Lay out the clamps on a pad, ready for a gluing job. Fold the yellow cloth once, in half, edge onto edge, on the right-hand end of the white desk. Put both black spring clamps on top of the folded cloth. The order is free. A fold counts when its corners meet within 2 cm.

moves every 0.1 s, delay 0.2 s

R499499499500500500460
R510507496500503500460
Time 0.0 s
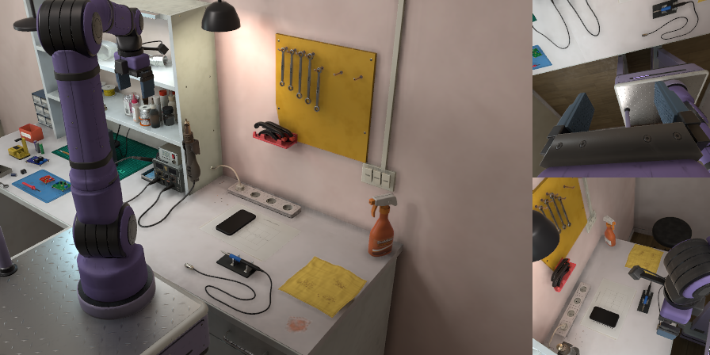C531 R405651622500600499578499437094e404576521

R528520491500509500460
R539528488500513500465
R542530488500513500500
R541530488500513500500
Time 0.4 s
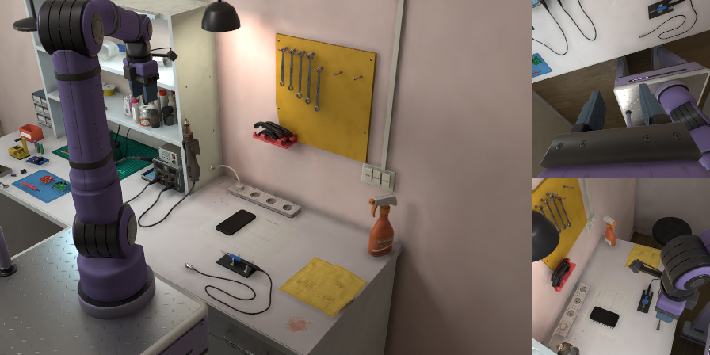C531 R411655620500600499574499433053e404576521

R542530488501513499500
R542530487501513499500
R541529487500513500500
R540529488500513500500
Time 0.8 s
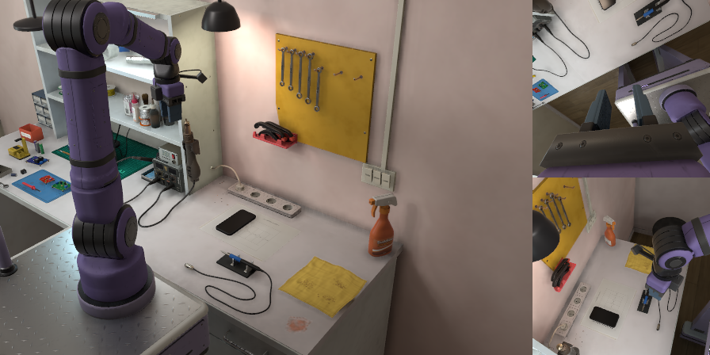C531 R432670616500600500557500418036e406576524

R541530488500513499500
R541530488500513499500
R541529488500513499500
R541529488500513500500
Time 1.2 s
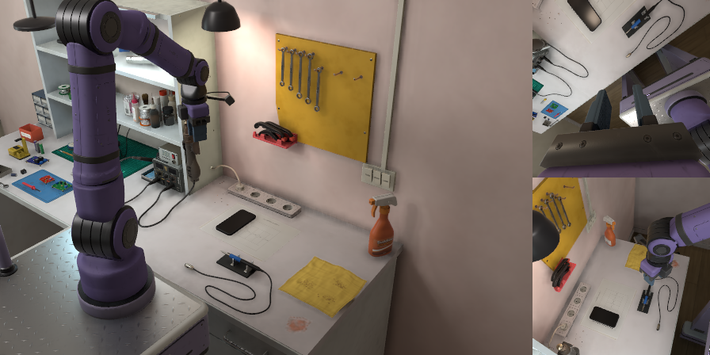C531 R450684611500600500540500408036e410577532

R541530488500513500500
R542530487500513499500
R541529487500513499500
R542529487500513499500
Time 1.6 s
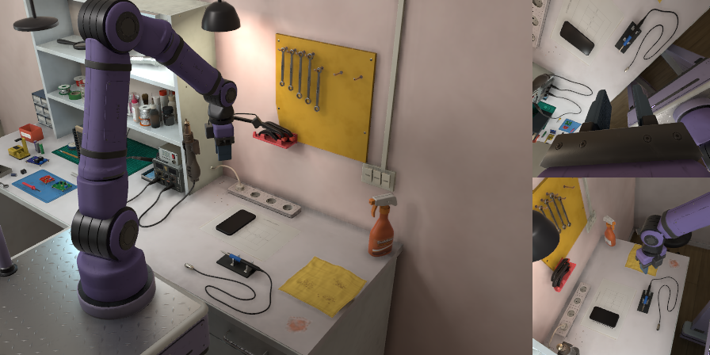C531 R466695607499600499524500403036e417580543

R541529488500513500500
R541530488500513500500
R541530488500513499500
R541530488501513499500
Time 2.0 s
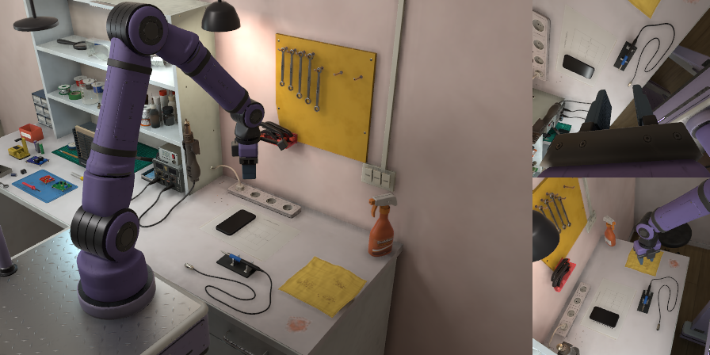C531 R487710602499600499502499400036e428586555

R541530488501513499500
R541529488500513500500
R541529488500513500500
R542530487500513499500
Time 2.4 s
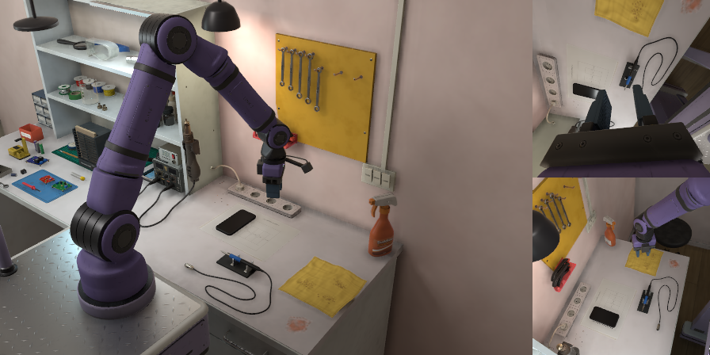C531 R505724598500600500482500402036e443595564

R542530487500513499500
R541530488500513500500
R540530489500513500500
R540531490501513499500
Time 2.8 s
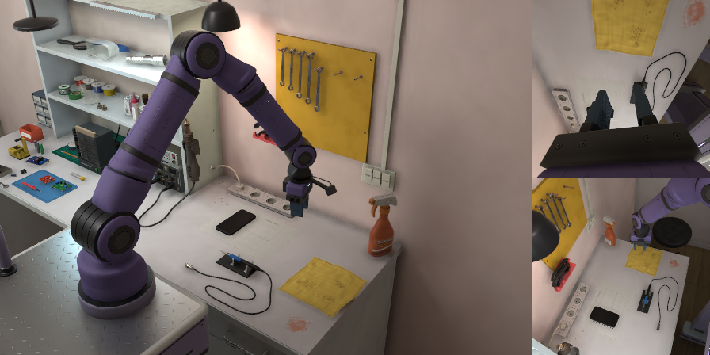C531 R524737594500600499463499407036e458606571

R539532491501512499500
R537534493500511499500
R535536496500510499500
R531540501500508500500
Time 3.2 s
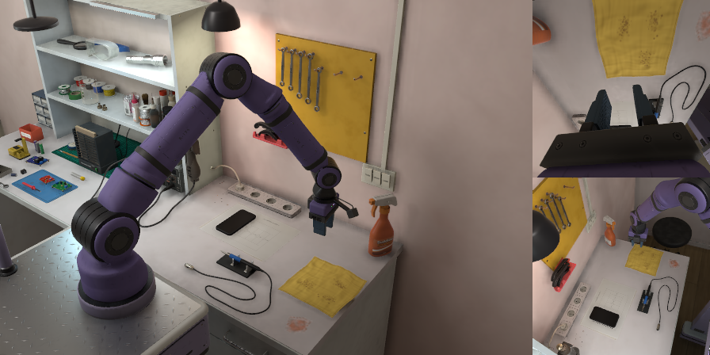C531 R540750590500600500448500415036e474621575

R526543505500505500500
R516535508500503499500
R507517505
R501504503
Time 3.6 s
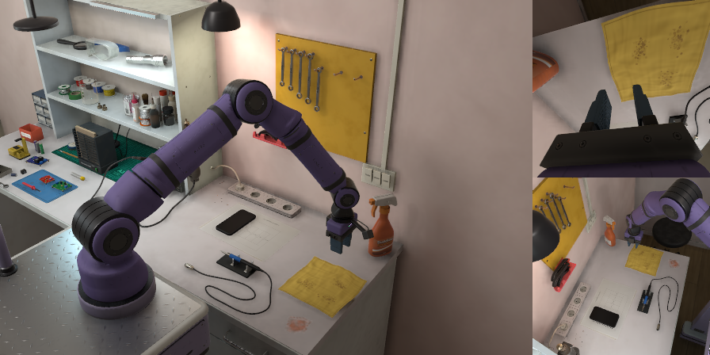C531 R555770591499600499438499422036e486639578

hold
R499499500
hold
hold
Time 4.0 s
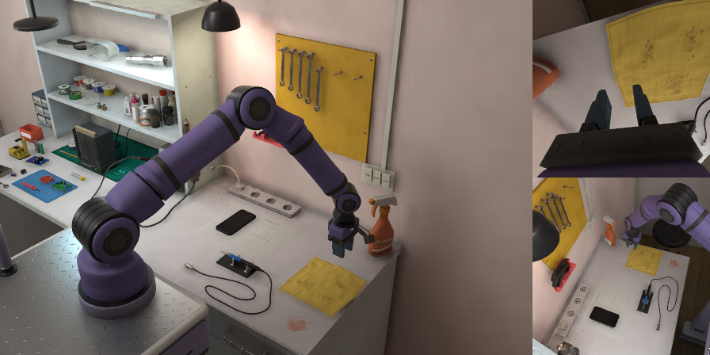C531 R556773592500600500437500422036e488644580

hold
R498498500
R498497500
R498497499
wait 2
R499501501
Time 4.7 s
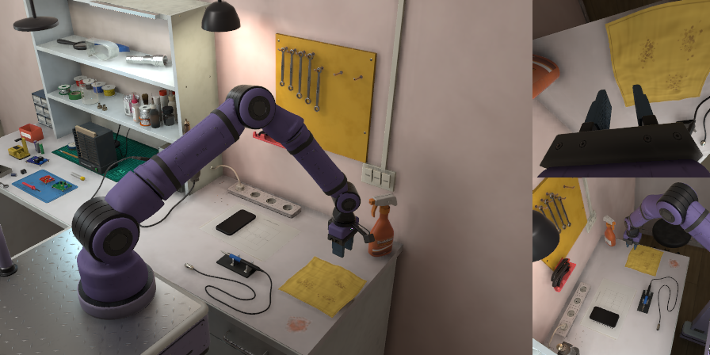C531 R556772592500600500437500422036e488644579

R499513503
R499527505500499500500
R499533506
R499531506
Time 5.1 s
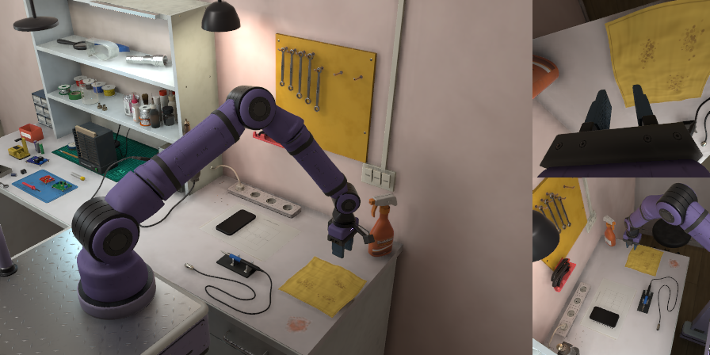C531 R556773593500600500437500422036e488646580

R498525504
R498519502
R499514500
R500510500
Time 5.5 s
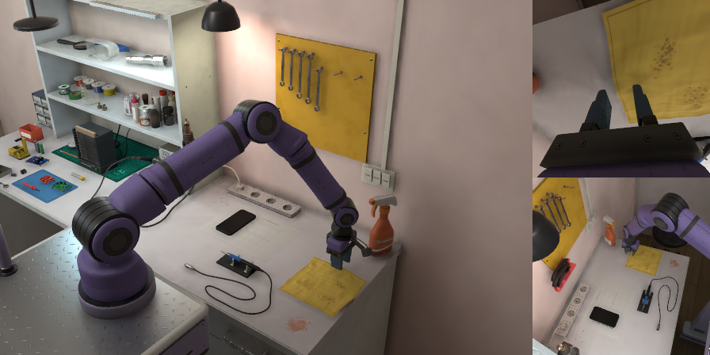C531 R555788595500600499438500422036e492656582

R499505500
hold
hold
R499500500501500500464
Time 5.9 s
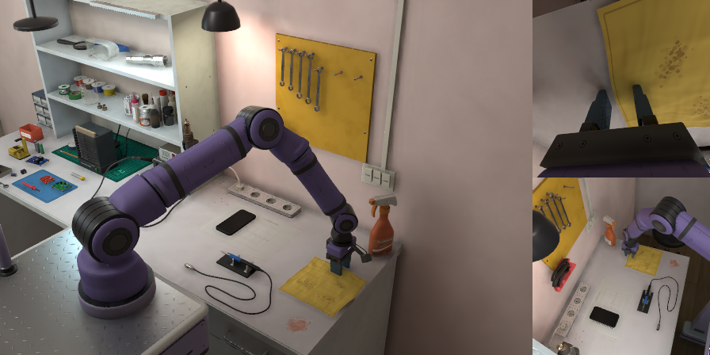C531 R555793595500600500438500422036e493660583

hold
R499499500
hold
hold
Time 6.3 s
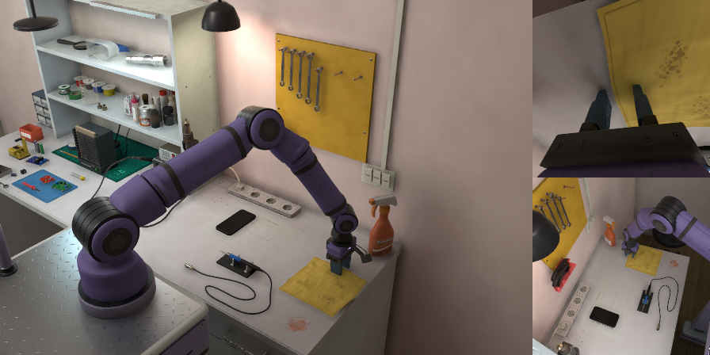C531 R555793595500600500438500422036e494660582

hold
hold
hold
R495492495506500495500
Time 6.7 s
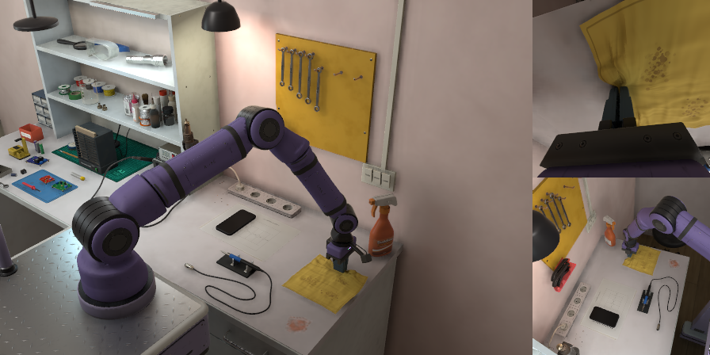C531 R555793595500600500438500422002e494660582

R491484490512500489500
R490482486514500488500
R489485487514500489500
R488490486513500490500
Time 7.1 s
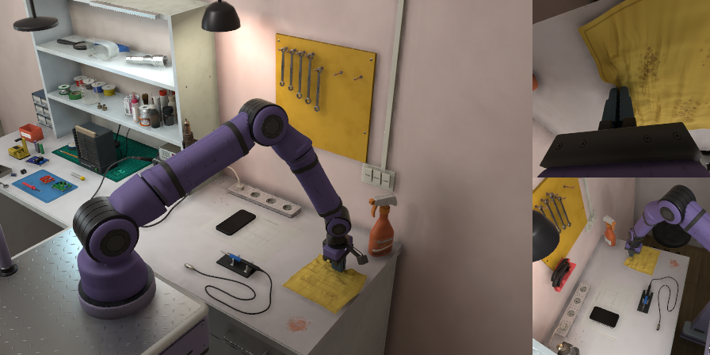C531 R553789593510599512439515422002e496652574

R487494485511500491500
R487496485510500492500
R485497482510500491500
R481498478511500491500e514523411
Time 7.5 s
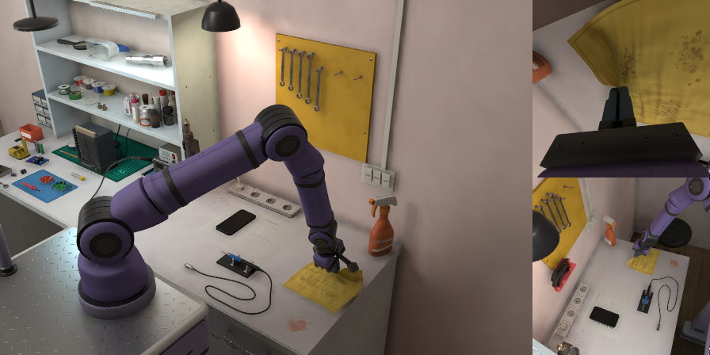C531 R548786587523593529443537427002e507645543

R478499475512500491500e508528414
R476500473511500492500e502532417
R476501473509500493500e497533426
R476504474507500494500e493531438
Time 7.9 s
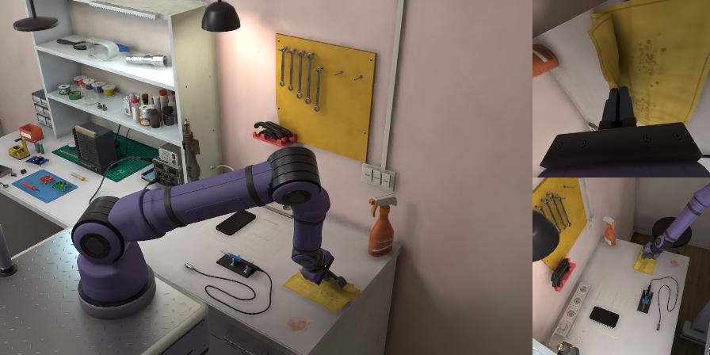C531 R542785578533585541447553433002e513653507

R478506476506500495500e492528450
R481507479505499496500e492524460
R486506485e493517473
R492503493
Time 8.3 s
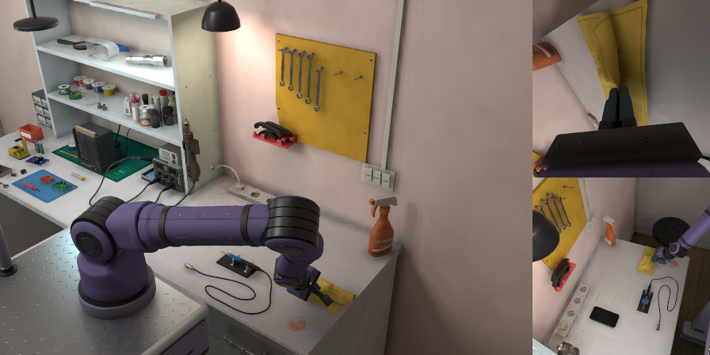C531 R532787566541576551453566441002e512665479

hold
hold
hold
R499499500500500500514
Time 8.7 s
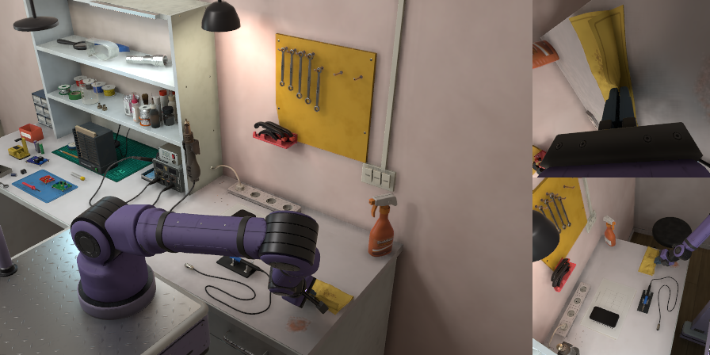C531 R529788563541574553454567441002e510670472

hold
hold
hold
hold
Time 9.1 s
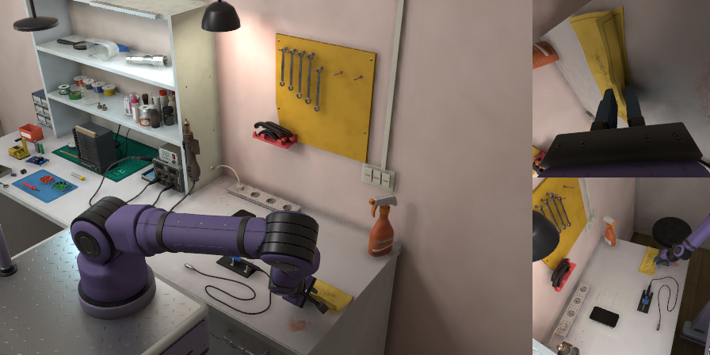C531 R529789563541575553454567441016e510670472

hold
R494483496
R489467494
R485461504499500501500
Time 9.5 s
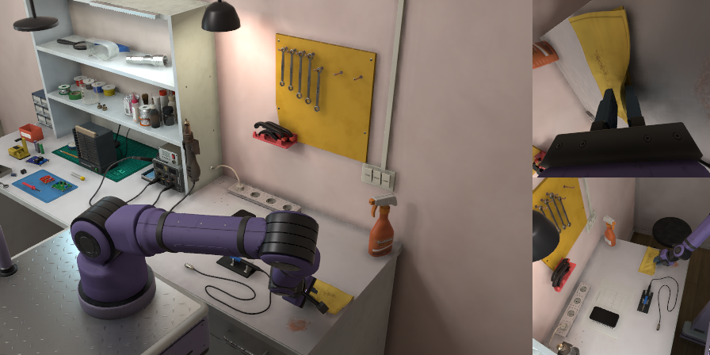C531 R529788563541575553454567441016e510670472

R483464519498500502500
R481468532496500502500
R481473539495500503500
R480475544496500504500
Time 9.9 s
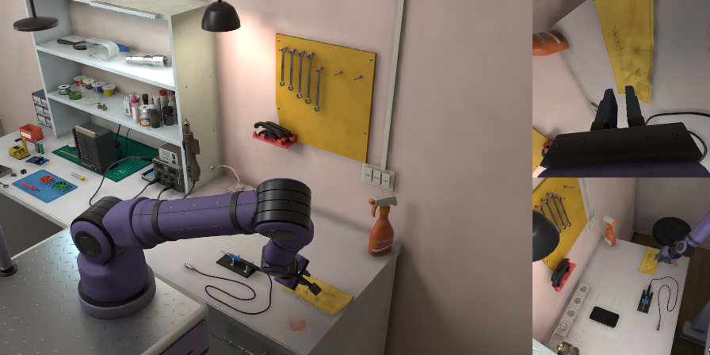C531 R523773567540576551453564440016e507654477

R480476543496499504500
R480475543496499503500
R481475543496500503500
R481475543496500503500e479466557
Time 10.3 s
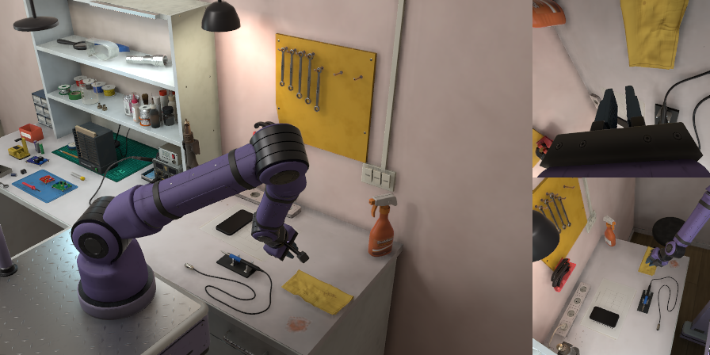C531 R514762585535582546450558435016e506637502

R481475543495499503500e474466556
R481475543495499504500
R480475543496499504500
R480475542496500503500
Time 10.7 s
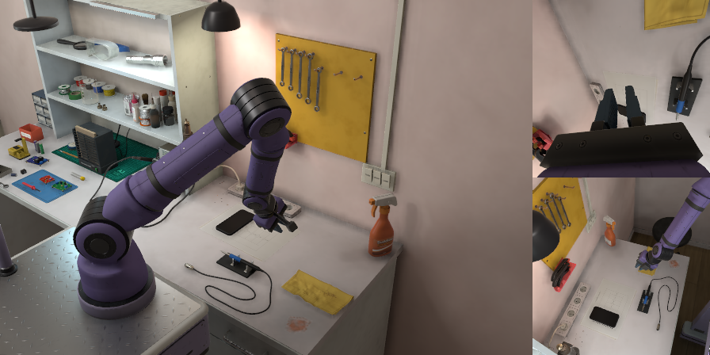C531 R506752603531586540448551431016e496622526

R481476542496500503500e457475549
R482477539496500503500e465482537
R485479534496500503500e472488527
R484479535497500503500e487496514
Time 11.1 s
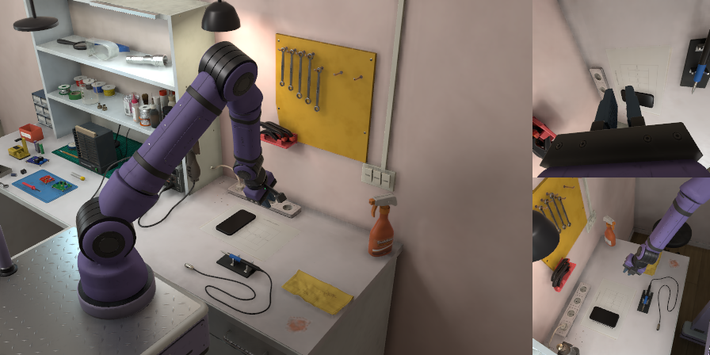C531 R497742621527590535446544428016e478609549

R482478538496500503500e502504504
R481477540495499504500
R480476541496499504500
R480476542496500504500
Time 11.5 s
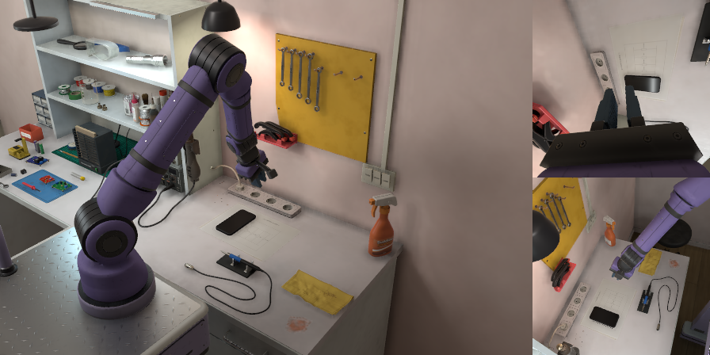C531 R491734635524592530445538426016e471607556

R480475542496500504500
R481475542496499504500
R480475542496499503500
R480476542496500503500
